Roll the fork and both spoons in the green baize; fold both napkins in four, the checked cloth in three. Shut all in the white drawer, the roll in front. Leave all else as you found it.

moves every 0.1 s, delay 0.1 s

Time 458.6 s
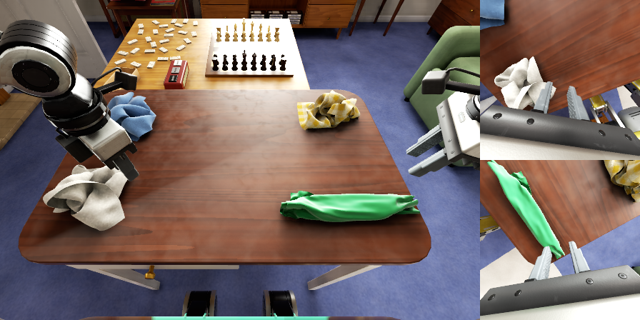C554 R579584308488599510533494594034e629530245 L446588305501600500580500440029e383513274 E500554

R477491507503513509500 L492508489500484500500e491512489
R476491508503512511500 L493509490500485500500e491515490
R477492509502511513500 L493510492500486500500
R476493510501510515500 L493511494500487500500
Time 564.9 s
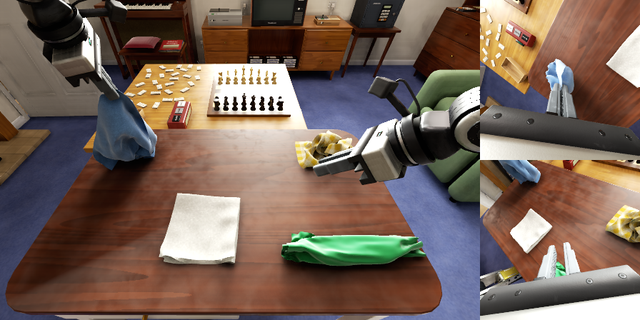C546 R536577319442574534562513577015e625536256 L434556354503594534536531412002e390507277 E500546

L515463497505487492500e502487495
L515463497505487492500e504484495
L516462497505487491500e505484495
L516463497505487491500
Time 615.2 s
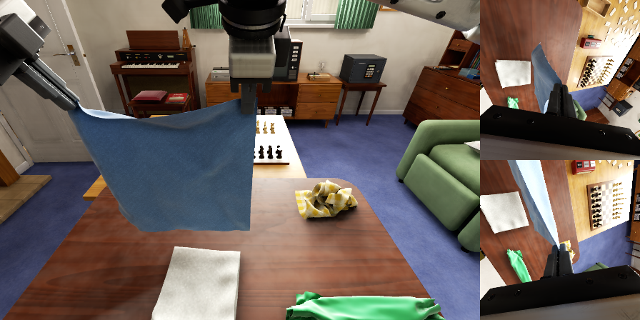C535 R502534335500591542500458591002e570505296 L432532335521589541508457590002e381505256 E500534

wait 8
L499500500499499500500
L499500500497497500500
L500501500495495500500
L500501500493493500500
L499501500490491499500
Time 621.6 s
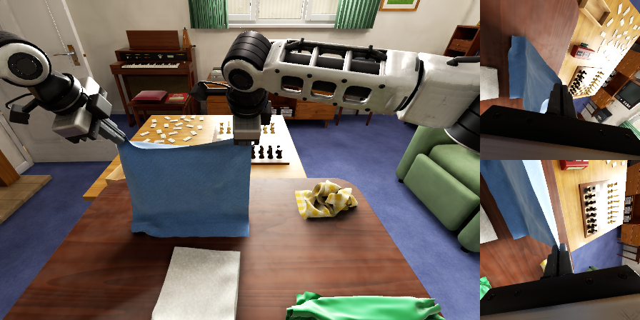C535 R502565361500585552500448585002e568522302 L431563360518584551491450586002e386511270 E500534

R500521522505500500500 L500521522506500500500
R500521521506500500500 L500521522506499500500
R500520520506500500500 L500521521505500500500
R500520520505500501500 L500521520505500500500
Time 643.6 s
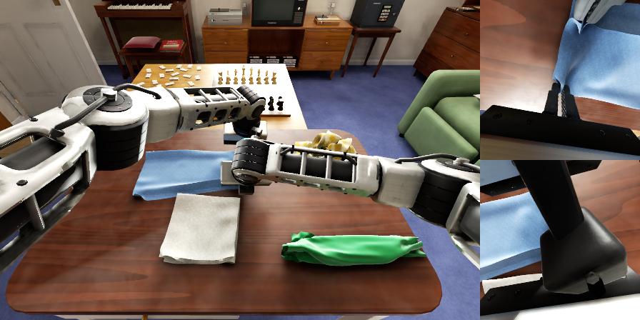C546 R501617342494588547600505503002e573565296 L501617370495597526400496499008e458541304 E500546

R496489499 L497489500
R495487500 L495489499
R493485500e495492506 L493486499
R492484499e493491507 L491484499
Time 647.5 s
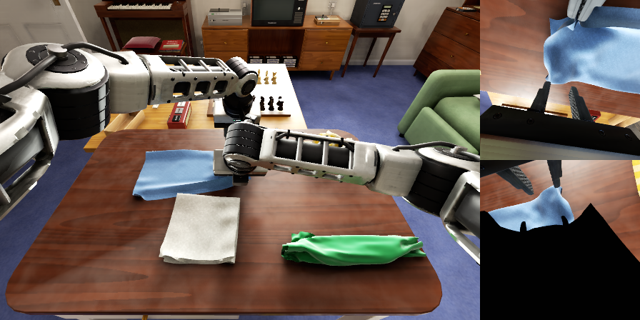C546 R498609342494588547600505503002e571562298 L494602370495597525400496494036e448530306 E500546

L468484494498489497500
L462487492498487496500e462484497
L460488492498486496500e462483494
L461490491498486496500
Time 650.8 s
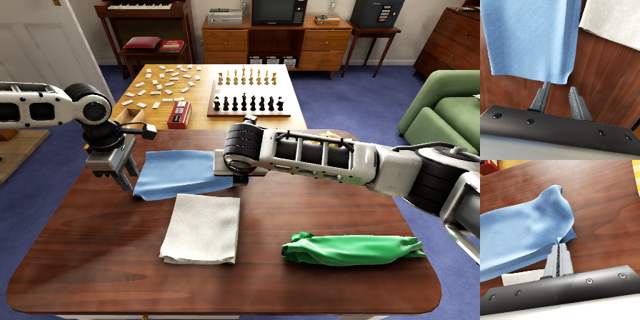C546 R498610342494588547600505503002e571562298 L432608334500600500500500400036e390525283 E500546

L502514496
L502516495
L502515495
L501513497
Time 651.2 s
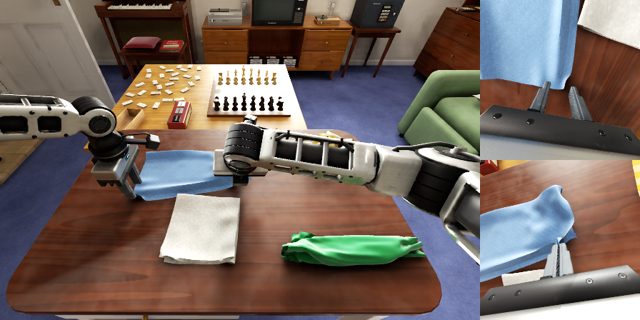C546 R498610342494588547600505503002e571562298 L432615333500600500500500400036e390527284 E500546

L501511498
L501509499
L500507500
L500505501
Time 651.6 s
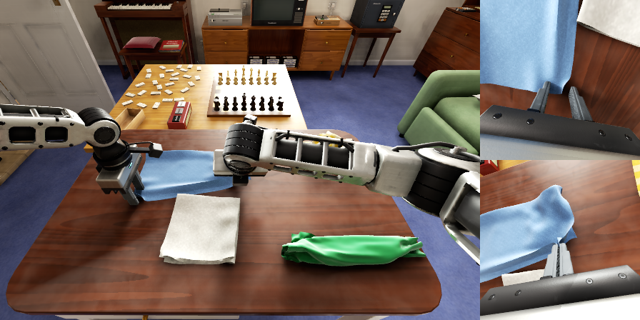C546 R498610342494588547600505503002e571562298 L433619332500600500500500400036e391530284 E500546

L500504500
Re500501500 Le502498502
hold
hold
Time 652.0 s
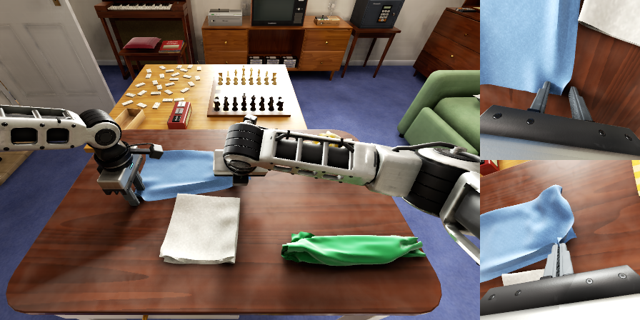C546 R498609342494588547600505503002e571562298 L433620332500600500500500400036e391529285 E500546

hold
L500503499499500500497
hold
L500503500499500500497
L500503499499500500497
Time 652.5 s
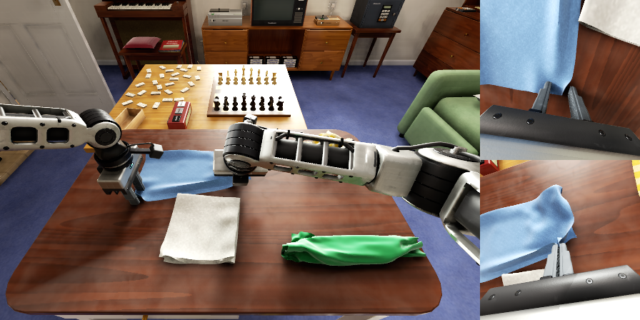C546 R498609342494588547600505503002e570562298 L433619332500600501500501400031e391529285 E500546

L499503498499500500497
L499503498499500500497
L499503498499500500497
L499503498499500500497
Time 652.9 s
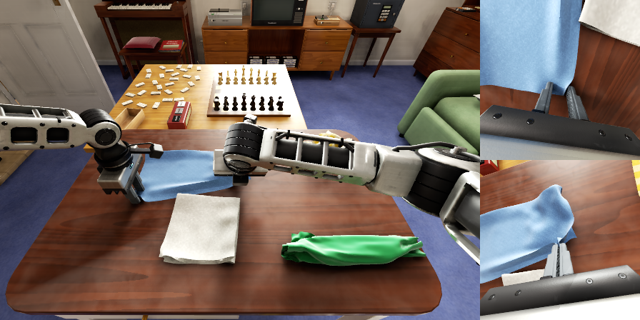C546 R498609342494588547600505503002e570562298 L433619332500600501500501400026e391529285 E500546

L499503498499500500497
L499503498498500500497
L499503498498500500497
L500503498499500500497
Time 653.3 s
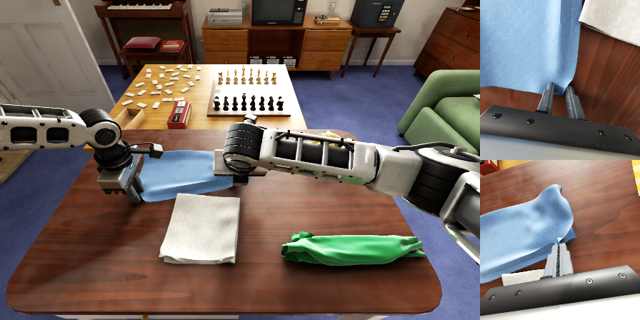C546 R498609342494588547600505503002e570562298 L433619332500600500500500400020e391529285 E500546

L499503498499500500497
L499503498499499500497
L499503499499499500497
L499503498499500500497
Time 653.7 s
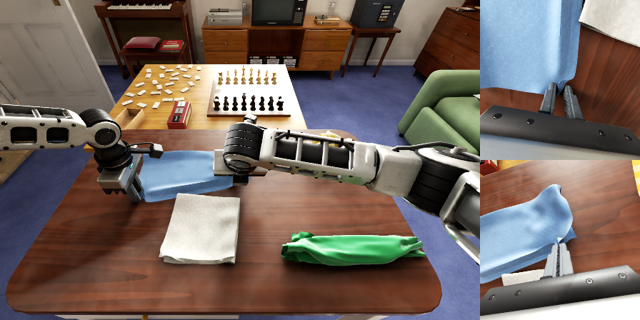C546 R498609342494588547600505503002e570562298 L433619332501600501500501400015e391529285 E500546

L499503498499500500497
L499503498499500500497
L499503499499500500497
hold
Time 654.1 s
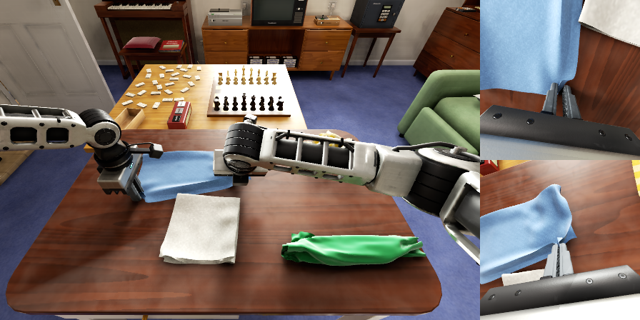C546 R498609342494588547600505503002e570562298 L433619332501600501500501400010e391529285 E500546

L499503499499500500497
hold
L499503498499500500497
hold
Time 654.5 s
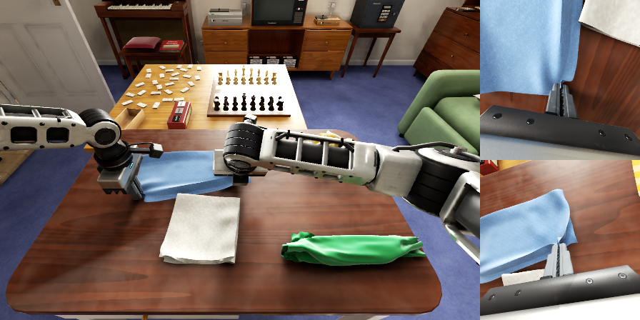C546 R498609342494588547600505503002e570562298 L433619332501600500500500400002e391529285 E500546

hold
hold
hold
L499503499499500501506
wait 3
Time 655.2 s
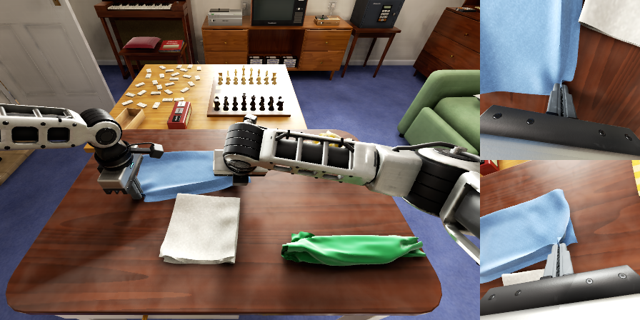C546 R498609342494588547600505503002e570562298 L433619332500600500500500400002e391529285 E500546

hold
hold
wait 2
R500500500500501501500 L499502500500500499500
R500499501500502501500 L499500501
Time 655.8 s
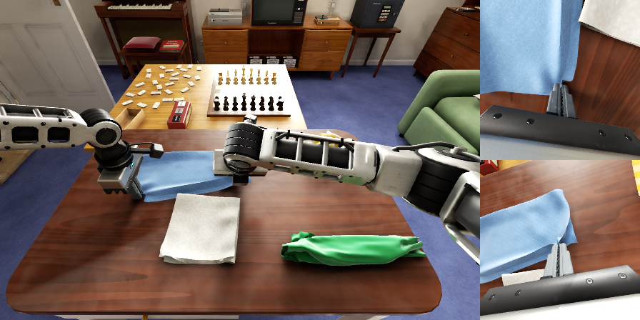C546 R498609342494588547600505503002e570562298 L433619332500600500500500400002e391529285 E500546

R501498502499503502500 L499496503501500499500
R502497503499504504500 L499493505502500499500
R503496504499506506500 L499489508504500498500
R503495504499507506500 L499486509504500498500
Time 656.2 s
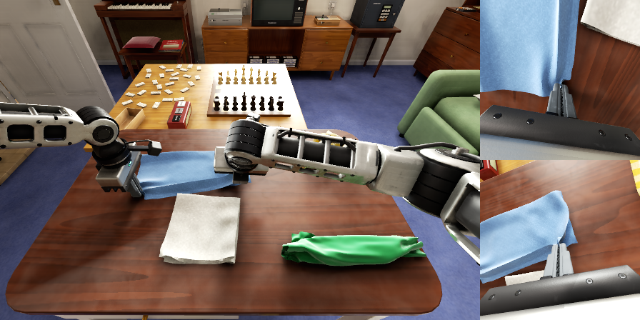C546 R498608343493588546600509498002e572562298 L433617334502600502500502400002e390528283 E500546

R504493504498508507500e506498499 L499484510504500498500
R503491504498509508500e506498499 L499483510504500497500
R502489505497511509500e505499499 L499482510505500497500
R502487505497512510500 L499481510505500498500
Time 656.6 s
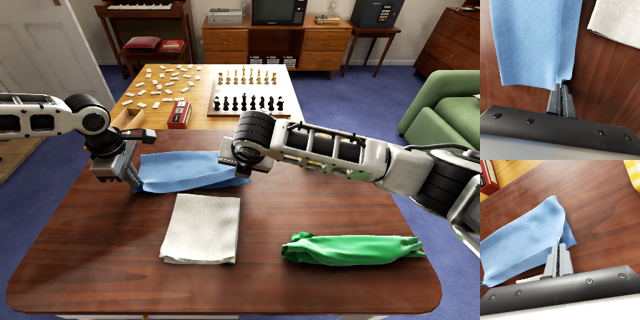C546 R499605345489589545597520485002e574562297 L432610338506599509500509400002e388526281 E500546

R502485505497512510500 L500479510504500498500
R502484505496512510500 L500479510504500498500
R501483505496513511500 L498479510505501498500
R501483505496513511500 L498478510505501497500
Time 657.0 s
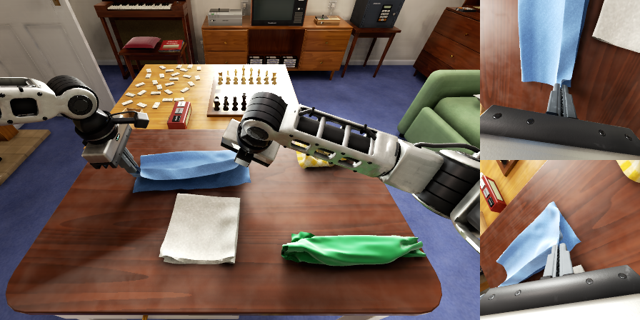C546 R500599347484589543589531468002e575562297 L432603342509599515500515401002e386524279 E500546

R501483504496513511500 L499478509505500497500e497493495
R501483505496513511500 L499478510505500498500e498492496
R501482504495513510500 L499478508504500498500e498493496
R501481503495513510500 L499477506504500498500
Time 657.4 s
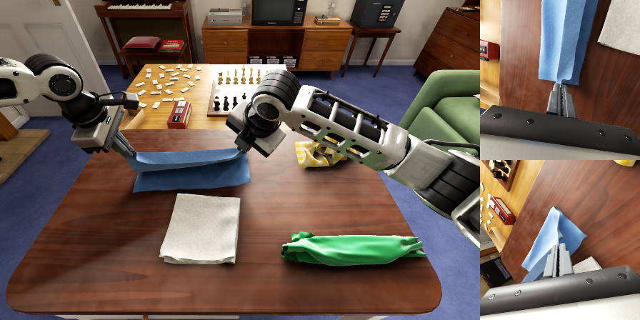C546 R501591349476588541573544447002e576562297 L431592347513597523500523403002e384521276 E500546

R501479501495513510500 L500477504504501498500
R501478499494513510500 L500477502503501498500
R500477498494513510500 L499477500503500498500
R499477498494513510500 L499477499503500499500
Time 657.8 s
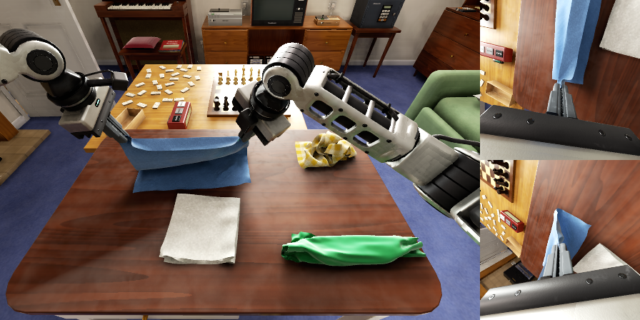C546 R501581349471588538554548431002e576561297 L431582348516595527500528404002e382519273 E500546

R500477497493513509500 L500477498503501499500
R500477497493513509500e499493504 L500476498503501499500
R500477498493513510500 L500477498502500498500e497492492
R501476498493513510500 L500476498502500498500
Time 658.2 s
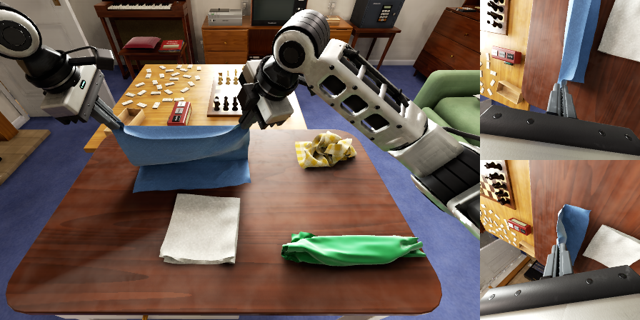C546 R501572348466587536534547419002e575559298 L431573347517593531500532405002e381518270 E500546

R501476497493512509500 L500476498503501499500
R500476497494511508500 L499477498503501499500
R499476496495510508500 L500476497502500499500
R500475495496508506500 L500475496501500499500
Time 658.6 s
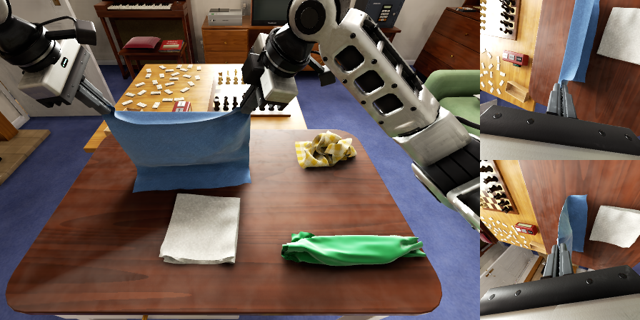C546 R501561347460585534510541409002e574556300 L431561346520591535500536407002e380515267 E500546

R500474494497506504500 L500474494501500499500
R500474493498504502500 L499474493
R500474493 L500474492
R500474492 L500473492
